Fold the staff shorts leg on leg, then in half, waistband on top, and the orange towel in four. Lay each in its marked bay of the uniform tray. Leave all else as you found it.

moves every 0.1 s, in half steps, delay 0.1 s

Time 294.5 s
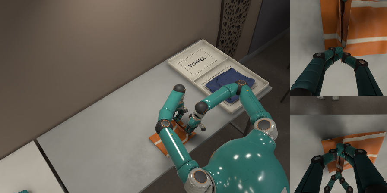C550 R547879491477597496425480437000t500500643i512502645m488505647e623828533 L527879516492597477420480443000t500506645i512502646m488499647e507817459

hold
hold
R500500500
hold
L500500500498500501500
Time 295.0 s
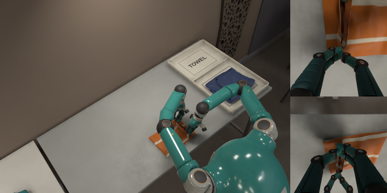C550 R547880492476597496425479437000t500500643i512502645m488505647e624829533 L528879516492597478420480443000t500506645i512502646m488499647e508817459

R503502500498498501500 L501504502
R505504503497498503500e511496501 L504506505500500503500
R508506503497500503500 L507508505500500503500
R508506503497500505500 L508508506500500503500
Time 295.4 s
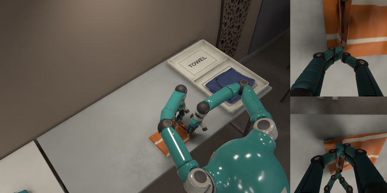C550 R548880492475597494426477437000t500500643i512502645m488505647e627829533 L529880517490597477420479443000t500506645i512502646m488499647e510818460

R508508503497500505500 L508510506498500504500
R508508503495498504500 L507510505500500506500
R508508503497498503500 L505508506
R507506502498500504500 L505506506500500503500
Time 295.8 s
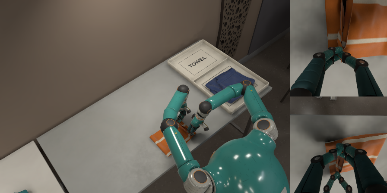C550 R550882493472596491427473437000t500500643i512502645m488505647e631830534 L530882518488596476421476444000t500506645i512502646m488499647e513819462

R506504500 L504506505
R506502500498500501500t500509494i500491496m500488494 L503504503
Rt500512493i500489495m500486493
Rt500514491i500487494m500484492
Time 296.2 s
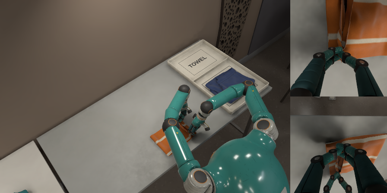C550 R551883493471595491427471437000t500501643i512500644m488504646e633831534 L531883519487596476421475444000t500506645i512502646m488499647e515820462

Rt500517490i500486493m500482491
Rt500519487i500485491m500480489
Rt500520487i500484491
hold
Lt500475484i500518489
R501500502503500497500t500513491i500490494m500485491 L501500502503500497500t500481488i500512492m500514491
R505498503506502492500t500502498i500499499m500494497 L504498505506500495500t500491495i500502497m500505496
R507498505506502489500t500485502i500515502m500510500 L505498506506500492500t500508500i500486501m500488500
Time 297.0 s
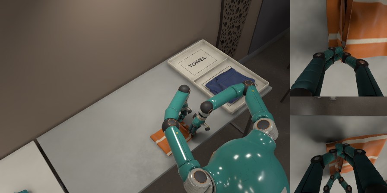C550 R551883494473596493426475437000t500500643i512500644m488504646e632830534 L531883519489597478421478443000t500506645i512501645m488498646e514819462

R505498503506502489500t500490503i500508502m500504500 L507498505506500492500t500503501i500491502m500494501
R507498505509502489500t500480504i500514502m500514500 L507498505509500492500t500512501i500483502m500486501
R509496508509500489500t500490502i500506501m500508500 L510498505509500492500t500506501i500489501m500494500
R509498508508500488500t500488501i500512501m500516500 L511498506509498492500t500511500i500481500m500489500
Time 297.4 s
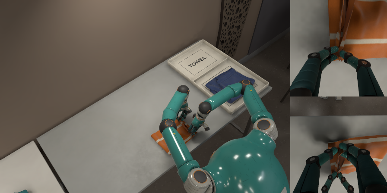C550 R553882495481598499424484437012t500484646i512512646m488514646e628828534 L533883520494598483420486442011t500515646i512487647m488487647e510819460

R509498508506502489500t500498500i500505501m500509500 L512498508508498491500t500502500i500489500m500498500
R514498509506502492500t500492500i500511500m500516499 L514496509508500493500t500509500i500483499m500491500
R516496512t500493500i500509500m500514499 L518496511t500509500i500484499m500491500
R519494513503500497500i500508500m500512499 L519494513504500499500i500486499
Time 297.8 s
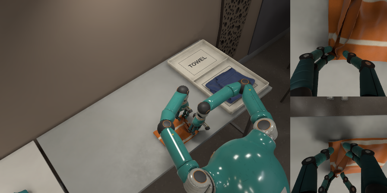C550 R557881498487599503423492437035t500475646i512523647m488531646e628826534 L537882523499599488419492441035t500524646i512468646m488477647e510819460

R519494513502500496500m500504500 L520494514t500504500i500496500m500496500
R518494514503500495500t500498500i500503500m500496501 L518492514t500502500i500504501m500497500
R518492514m500494501 L516492512503500497500t500502500i500507501
R518480508503498497500m500494501 L511480506505504496500i500506501
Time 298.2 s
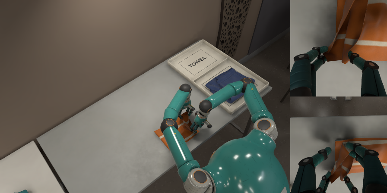C550 R560880500490599505423495437039t500472646i512527647m488531646e631824534 L540881525500600490419494441039t500527646i512469646m488474647e513819462

R515468502505494496500t500499500i500501500 L504466499503508497500
R513462499503492495500 L502460496503510497500m500499500
R514462501503494495500i500501500 L502460496503510495500
R517460501503494495500 L500458497503510495500
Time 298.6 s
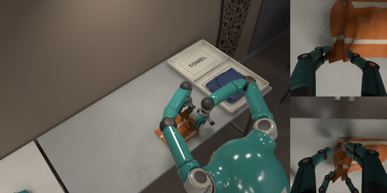C550 R564872500492599507426499433039t500472646i512527647m488528647e632820534 L541873525502600493416498446039t500529646i512472647m488473647e511815460

R516462500502492496500 L499460496502512496500
R508476501m500501500 L500474497
R503492500502498499500
hold
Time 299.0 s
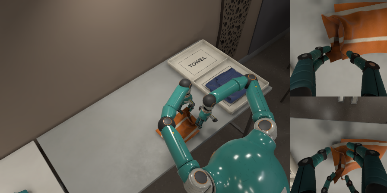C550 R566867500494600508428501431039t500472646i512528647m488528647e633816534 L541867524503600493413500451039t500529646i512472647m488473647e510812460

hold
hold
R501504507495502507500t500497500i500502500m500502500 L500504497505498488500
R503508513491504514500t500496500i500503500m500503500 L499508496510494475500t500501500i500499500m500499500
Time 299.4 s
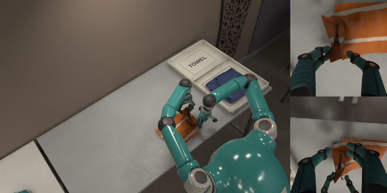C550 R566868501491599506427497431041t500470646i512529647m488529647e634817534 L541868524510599496414506450039t500529646i512472647m488472647e508812459

R503510516489506518500t500496500i500504500m500504500 L496508495512492471500
R505510514489506518500 L497508497512492471500
R505510514489504518500t500496500i500504500m500503500 L497508497512492471500
R502510514489504518500m500503500e556504494 L496508495512492471500m500499500
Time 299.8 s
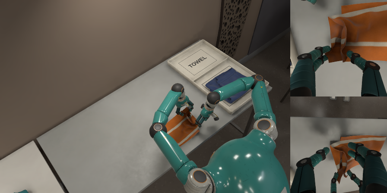C550 R566870504480598499426484434048t500467646i512532647m488532647e646819534 L541869524528596505419526447041t500530646i512472647m488472647e495818452

R502510514489504518500t500496500i500504500m500504500 L496508495512492471500
R503512513490504516500 L497508497510492472500t500499500i500501500m500501500
R502512511492504512500 L500504500507496483500t500493498i500505499m500505499
R499512508494502508500t500498500i500502500m500502500 L501500502t500486496i500510497m500511497
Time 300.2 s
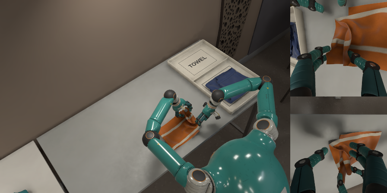C550 R567872507468595493427471438055t500464646i512535647m488535647e656820532 L541871523544589513428544446039t500528646i512473647m488472647e488825446

R498512507495500507500 L505496503t500497500i500503500m500503500
R497514505497502505500 L505498503t500498500i500502500m500502500
R497514505497502505500 L505498503t500492498i500507499m500507499
R497514505497502505500i500501500m500501500 L505496503t500497501i500503501m500504501
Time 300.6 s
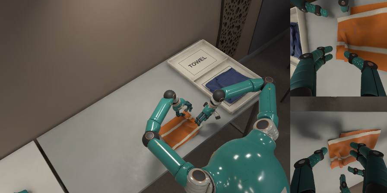C550 R566875508464593490428466440057t500462646i512536647m488537647e659822531 L542870524544589513428544446026t500521644i512478646m488478646e488825447

R498512507497500505500 L504496505i500503501
R498514507495500507500t500499500i500501500 L504496505t500500502i500505501m500502501
R498514507495502507500 L504498505t500497501i500504500m500505500
R498514507497502505500i500501500m500501500 L505498503t500496500i500505500
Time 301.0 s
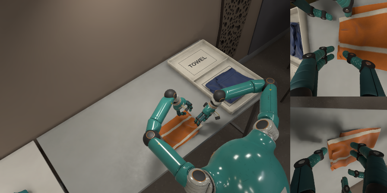C550 R565878509460591488429461442058t500462646i512537647m488537647e662824530 L543869525544589513428544446017t500517645i512484646m488483647e489824448

R497512505497500505500 L505498503t500496500i500504500m500505500
R497512505497500505500 L504496502t500495500i500504500m500505500
R498510504 Li500505500m500505500
R498506501 Lt500496500i500504500m500505500
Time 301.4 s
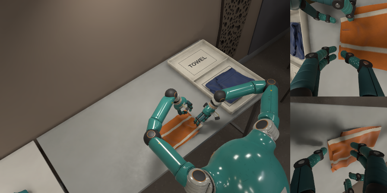C550 R565880511457589486430457442059t500462646i512537647m488538647e664825530 L544869525544589513428544446007t500512645i512488646m488489647e490824448

Lt500495500i500504500m500505500
Li500505500m500505500
Lt500495500i500505500m500505500
Lt500498499i500501499m500502499
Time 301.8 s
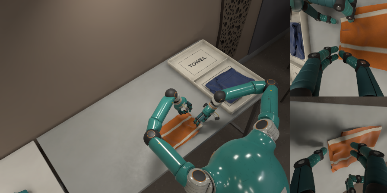C550 R565881511457589486430457442059t500462646i512538647m488538647e663826530 L544869525544589513428544446000t500507645i512493647m488494647e490824448

Lt500492496i500506497m500507497
R502498499 L500500503501508502500t500484492i500512495m500513494
R503496497500502497500t500501500i500499500m500499500 L498500504504518505500t500481490i500514494m500515493
R503494497502502496500 L497500505507526508500t500488494i500509496m500509495
